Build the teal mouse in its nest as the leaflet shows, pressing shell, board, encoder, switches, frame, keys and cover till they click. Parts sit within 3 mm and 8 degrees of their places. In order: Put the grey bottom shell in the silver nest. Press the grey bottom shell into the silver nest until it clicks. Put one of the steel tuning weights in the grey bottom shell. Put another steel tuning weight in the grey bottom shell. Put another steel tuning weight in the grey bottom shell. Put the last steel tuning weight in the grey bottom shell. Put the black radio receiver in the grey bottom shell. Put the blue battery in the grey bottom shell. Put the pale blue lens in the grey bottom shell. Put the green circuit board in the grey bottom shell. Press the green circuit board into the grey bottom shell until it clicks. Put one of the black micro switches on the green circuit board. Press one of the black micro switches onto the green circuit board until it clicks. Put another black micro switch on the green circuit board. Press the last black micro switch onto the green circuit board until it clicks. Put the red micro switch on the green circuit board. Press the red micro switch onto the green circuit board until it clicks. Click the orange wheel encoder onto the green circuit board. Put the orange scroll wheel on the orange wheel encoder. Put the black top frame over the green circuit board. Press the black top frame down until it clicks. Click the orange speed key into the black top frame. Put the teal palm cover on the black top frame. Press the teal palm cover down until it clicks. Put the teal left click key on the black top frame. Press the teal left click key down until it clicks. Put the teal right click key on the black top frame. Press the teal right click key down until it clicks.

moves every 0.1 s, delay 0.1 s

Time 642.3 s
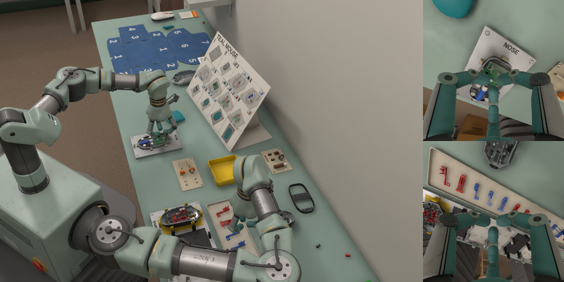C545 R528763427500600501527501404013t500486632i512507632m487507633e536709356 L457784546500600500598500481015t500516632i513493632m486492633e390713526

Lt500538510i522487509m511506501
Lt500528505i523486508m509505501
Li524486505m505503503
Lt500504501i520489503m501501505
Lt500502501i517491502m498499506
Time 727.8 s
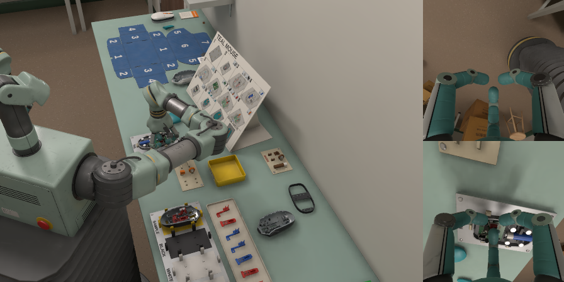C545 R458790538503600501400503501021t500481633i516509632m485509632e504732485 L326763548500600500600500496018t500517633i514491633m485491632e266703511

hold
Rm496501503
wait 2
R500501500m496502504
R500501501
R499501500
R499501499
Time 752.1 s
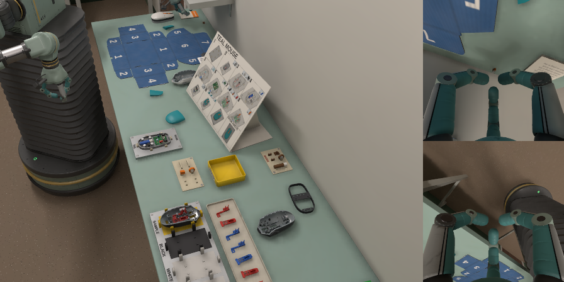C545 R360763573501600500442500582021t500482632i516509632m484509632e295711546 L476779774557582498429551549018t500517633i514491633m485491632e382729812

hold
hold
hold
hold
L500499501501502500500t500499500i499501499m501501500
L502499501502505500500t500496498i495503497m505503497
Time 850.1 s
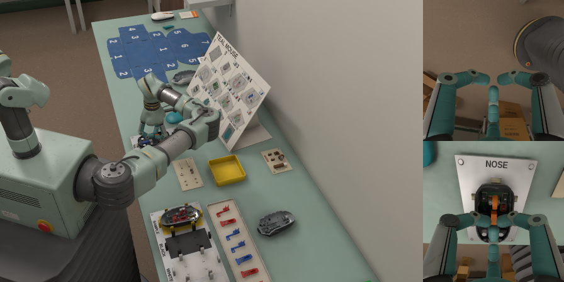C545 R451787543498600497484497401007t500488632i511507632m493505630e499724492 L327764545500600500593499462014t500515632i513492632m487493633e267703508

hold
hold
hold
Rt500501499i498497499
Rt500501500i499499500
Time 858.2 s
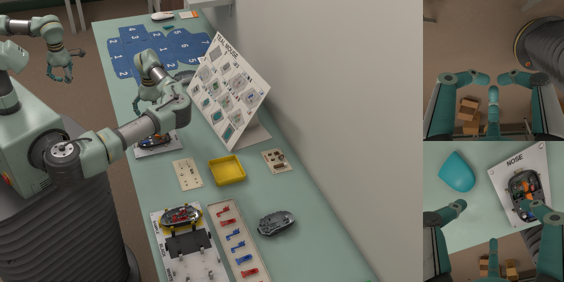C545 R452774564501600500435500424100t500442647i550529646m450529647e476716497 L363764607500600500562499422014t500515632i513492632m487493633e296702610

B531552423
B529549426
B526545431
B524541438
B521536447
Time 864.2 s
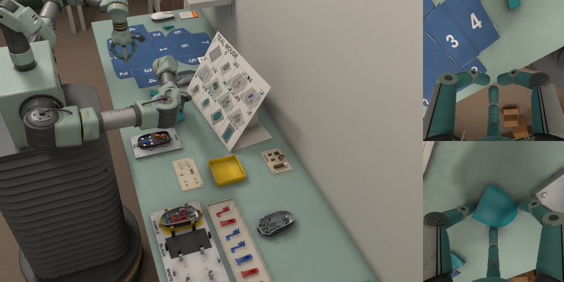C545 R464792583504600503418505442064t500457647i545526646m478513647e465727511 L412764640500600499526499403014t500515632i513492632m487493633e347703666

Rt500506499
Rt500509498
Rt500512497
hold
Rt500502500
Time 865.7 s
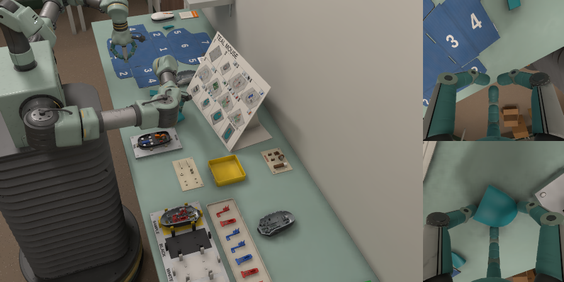C545 R464791582504600503418505442060t500461646i545526647m481513649e465725510 L412764640500600499526499403014t500515632i513492632m487493633e347703666

R484467471500506500500t500499502
R476471457500509500500
R469479444500511500500t500503501m506497498
R465487436500512500500t500501499m502499499
R464493434500513500500
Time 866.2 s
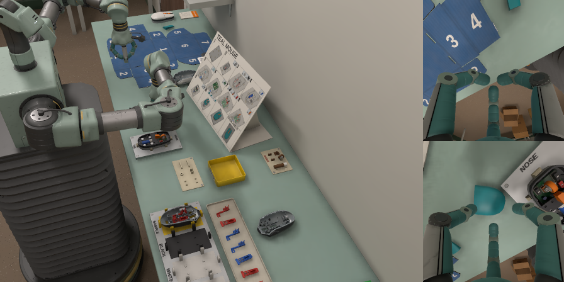C545 R455780568505600503413506451050t500460648i538522647m487508646e471722496 L412764640500600499526499403014t500515632i513492632m487493633e347703666

R473497451500510501500
hold
hold
hold
hold
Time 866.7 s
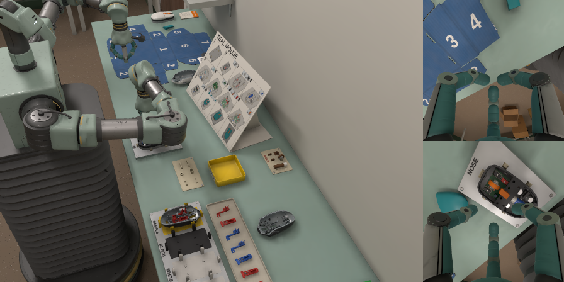C545 R447779553505600503408505460049t500460647i537522647m487508646e472723488 L412764640500600499526499403014t500515632i513492632m487493633e347703666

hold
R502496502500497500500t500501499i497498497m497501499
R506493507500492500500t500497499i500500499m476514500
R514490516500484500500t500488500i508505501m469518501
R522491524500476500500t500482501i515509502m468518501
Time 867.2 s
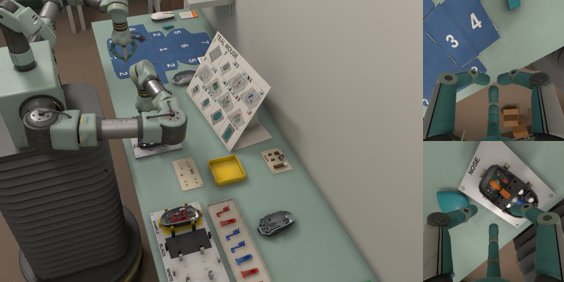C545 R448778554504600502409505458052t500460646i535520645m482511646e472722488 L412764640500600499526499403014t500515632i513492632m487493633e347703666

R529493532500469500500
R532496535500466500500t500492500i507504500
R529497532500469499500
R523498525501474499500
R514499515501483499500
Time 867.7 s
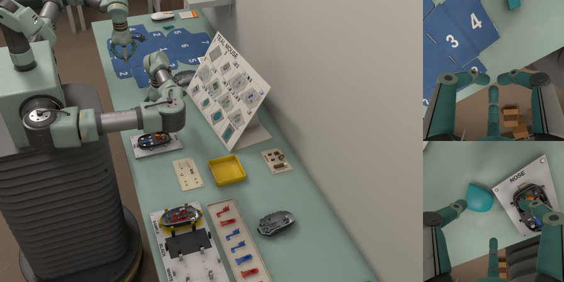C545 R460776568503600503436504424099t500442647i550529647m450529647e471715497 L412764640500600499526499403014t500515632i513492632m487493633e347703666

R507501508
R503503502
R500505500500499500500
hold
R499502499
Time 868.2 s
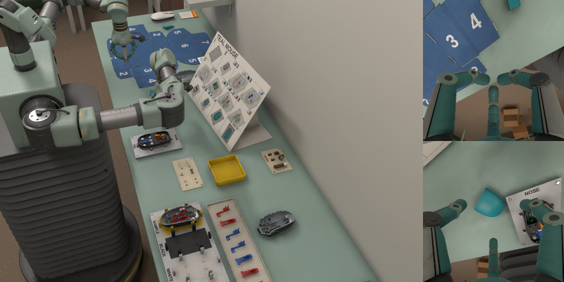C545 R463777571503600504445505417100t500442647i550529647m450529647e470715498 L412764640500600499526499403014t500515632i513492632m487493633e347703666

hold
hold
hold
Rt500513500i491495500m509495500
Rt500531501i480488501m520488501
Rt500524503i485491503m515492503
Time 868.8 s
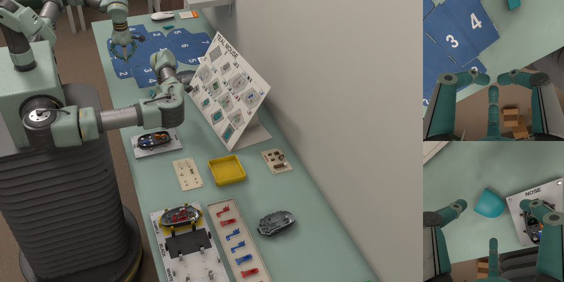C545 R463778571503600504445505417088t500449647i546526647m454526647e470715499 L412764640500600499526499403014t500515632i513492632m487493633e347703666

Rt500523501i486492503m514492503
Rt500522498i485492501m515492501
Ri483490499m517490499
Ri482489497m518490497
Ri487492497m513492497
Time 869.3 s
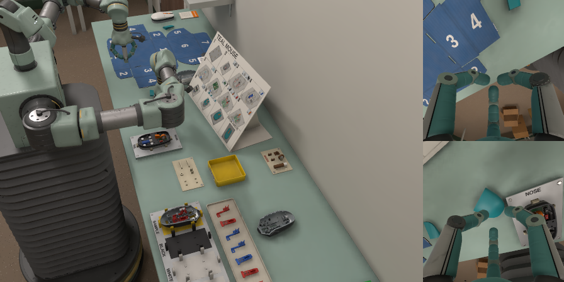C545 R463778571503600504445505417025t500487647i521512649m479512649e470715499 L412764640500600499526499403014t500515632i513492632m487493633e347703666

Rm508495498
hold
hold
R500502501499500500500
R500507504498500501500
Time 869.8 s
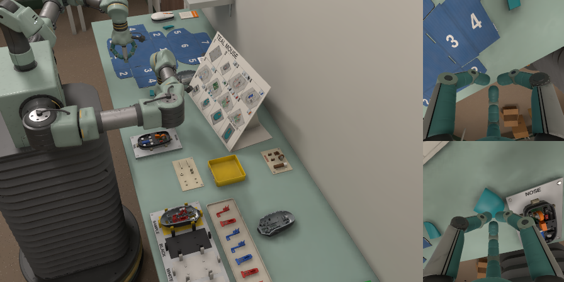C545 R463778571503600504445504417008t500488646i511506647m490506647e470715499 L412764640500600499526499403014t500515632i513492632m487493633e347703666

R500516508498500502500
R500522509497500502500
R500521507
R500516504
R500510501
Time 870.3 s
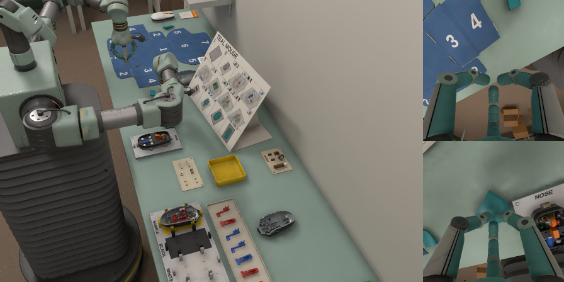C545 R463785574500600500445500417008t500488646i511506647m490506647e469719503 L412764640500600499526499403014t500515632i513492632m487493633e347703666

R499504499
hold
hold
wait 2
R500500499
R500501499
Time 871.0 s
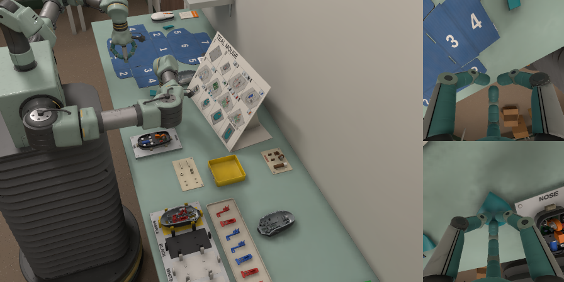C545 R463787574501600500445500417008t500488646i511506647m490506647e468721504 L412764640500600499526499403014t500515632i513492632m487493633e347703666

R500502499
R499502499
R499503498
R499504498t500499501
R499499498t500498502
Rt500497503
Rt500496503
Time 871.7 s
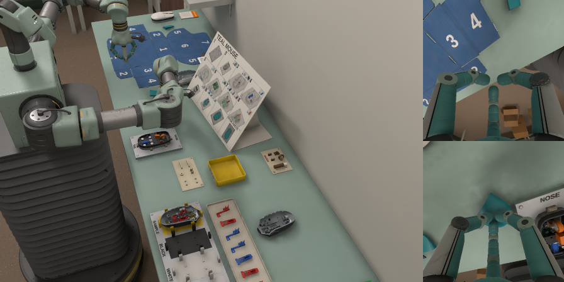C545 R463787574501600500445501417008t500489647i511506647m490506647e468721504 L412764640500600499526499403014t500515632i513492632m487493633e347703666

Rt500496502
hold
Rt500496500
Rt500496499
Rt500496499
Rt500498499
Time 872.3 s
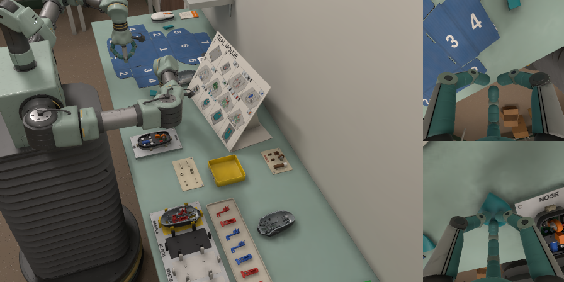C545 R463788574501600500445500417009t500486646i511506647m490506647e468721504 L412764640500600499526499403014t500515632i513492632m487493633e347703666

Rt500501500
R499500499t500504501
R499501500t500507501
R499501501t500508501
R498502503t500508500
R497502506t500505499
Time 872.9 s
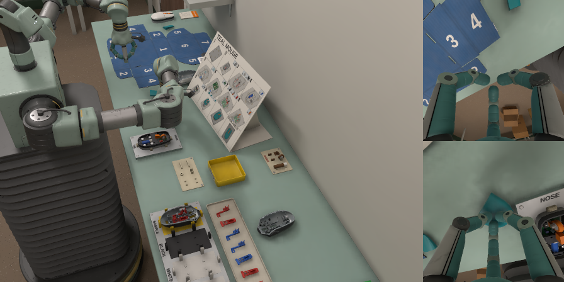C545 R464787575501600501445501417007t500490648i511506647m490506647e468721504 L412764640500600499526499403014t500515632i513492632m487493633e347703666

R496502508t500501497
R496501510t500493497
R497500510500499501500t500487498
R498500509t500492501i498499500
R499501507t500499502i497497499
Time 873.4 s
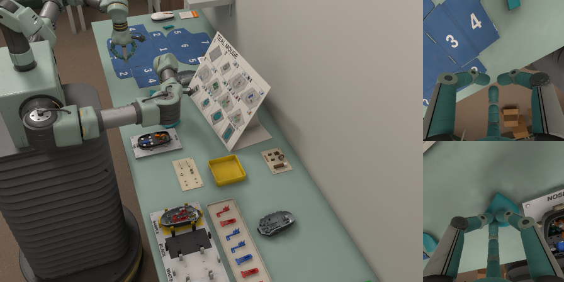C545 R463787579500600500445500417010t500486644i511507647m490506647e466721509 L412764640500600500526500403014t500515632i513492632m487493633e347703666

Rt500503502i497496499
R499501502t500503501i498496500
Ri501498501
Rt500501500i503501502
Ri506505502
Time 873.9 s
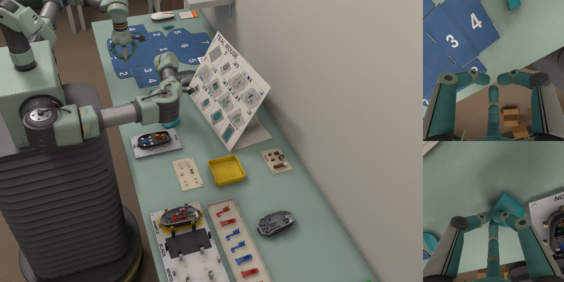C545 R463788581500600500445500416006t500488647i508503646m490506647e466721510 L412764640500600499526499403014t500515632i513492632m487493633e347703666

Ri508508502
R500498499t500498498i511510495m496503495
R499495498t500488492i527517486m480512489
R499491497t500476495i530517494m474515499
R499481495t500465503i527515505m471517505
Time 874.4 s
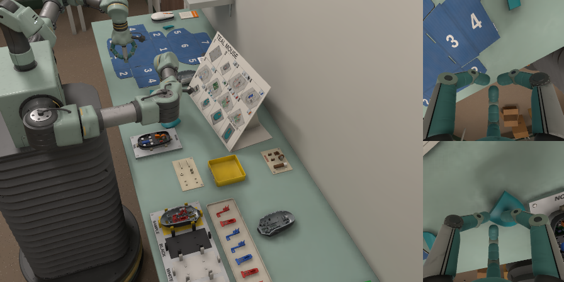C545 R463787580500600500445500416042t500477641i529518637m476514640e466720510 L412764640500600499526499403014t500515632i513492632m487493633e347703666

R501473492501499499500t500465506i521512510m474515507
R503469483502496498500
R503472475503493498500i505503502
R503481475503493498500
R502490481
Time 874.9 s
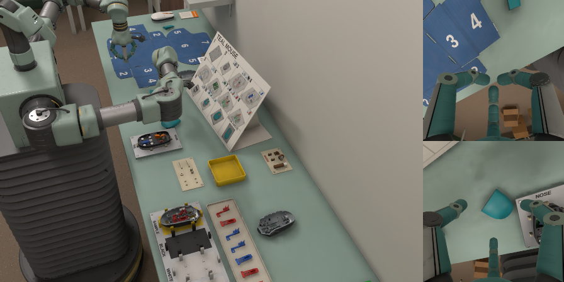C545 R463778575502600502449503414100t500442647i550529647m450529647e468715505 L412764640500600499526499403014t500515632i513492632m487493633e347703666

R501498489
R500504495
hold
R499503499
hold
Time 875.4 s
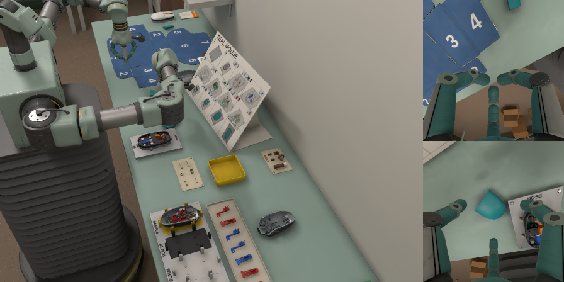C545 R464778572502600504452504412100t500442647i550529647m450529647e470714500 L412764640500600499526499403014t500515632i513492632m487493633e347703666

hold
hold
Rt500517500i484490500m490505500
Ri479488501
Ri480488500
Ri486492499
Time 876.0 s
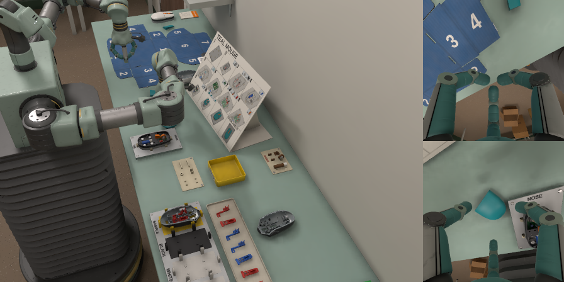C545 R464778572502600504452504413085t500456647i535520647m442533647e470714500 L412764640500600499526499403014t500515632i513492632m487493633e347703666

Ri492495499
hold
hold
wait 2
R502500498
R504502498
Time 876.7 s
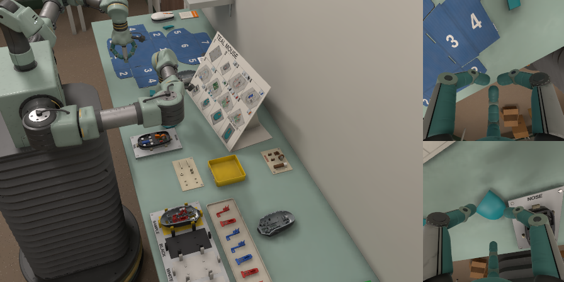C545 R464778572502600504452504412076t500459647i525514646m440534647e470714500 L412764640500600499526499403014t500515632i513492632m487493633e347703666

R507506498500499499500
R509510499
R508515499
R505519499
R502523499
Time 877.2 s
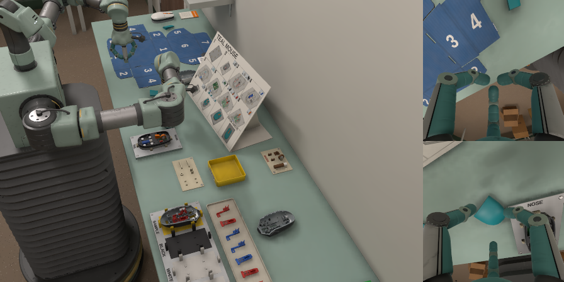C545 R467782572503600503453505412076t500459647i525514646m440534647e470717500 L412764640500600499526499403014t500515632i513492632m487493633e347703666

R500523499
R500521499
R499518498
R499512498
R499508498
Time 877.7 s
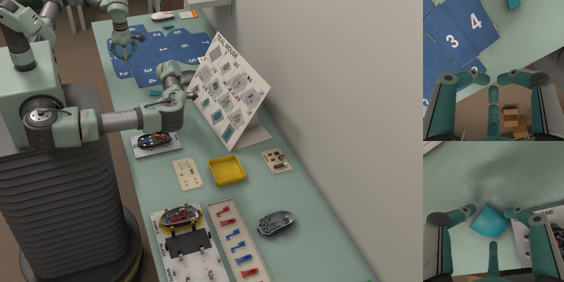C545 R468791572503600503453504412076t500459647i525514646m440534647e470722500 L412764640500600499526499403014t500515632i513492632m487493633e347703666

hold
hold
Rm500501499
hold
hold
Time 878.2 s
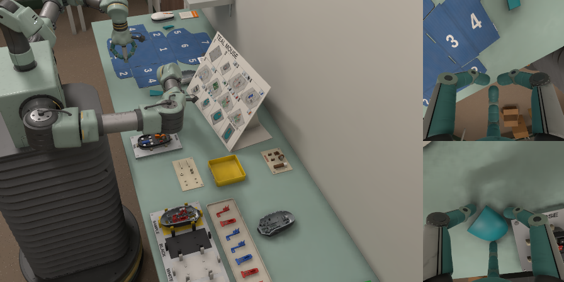C545 R468793572503600504453504412077t500459647i524514646m440534646e469723500 L412764640500600499526499403014t500515632i513492632m487493633e347703666

Rm501502500
R499500499t500511500i487492500m513494501
Rm515492500
Ri490494500
Ri501501502m503497500
Rt500506499i504502503m502497501
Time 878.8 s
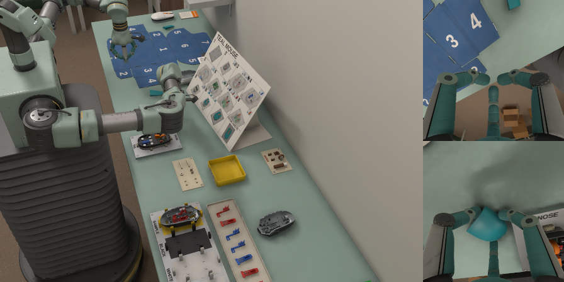C545 R467793572503600503452504412059t500467647i516509647m448531646e469723500 L412764640500600500526499403014t500515632i513492632m487493633e347703666

Rt500508498i505503503m501496501
hold
hold
hold
hold
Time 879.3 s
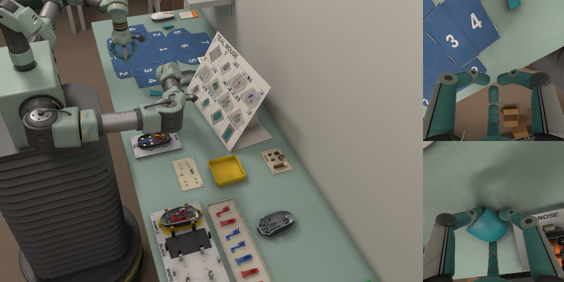C545 R467792572503600503453505412059t500470647i516510648m445530646e469723500 L412764640500600499526499403014t500515632i513492632m487493633e347703666

R500500498
R500499498
R500497498
R500495498
R499493498t500498500
R499492498t500497500i502501501
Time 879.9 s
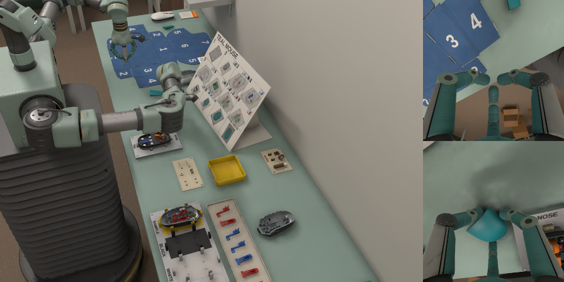C545 R468792572503600503453504412061t500471647i519511650m444531646e470722500 L412764640500600499526499403014t500515632i513492632m487493633e347703666

R499490499t500496500
R499490499m506496500
R499492499t500502499m508496500
Rt500506499m509495500
hold
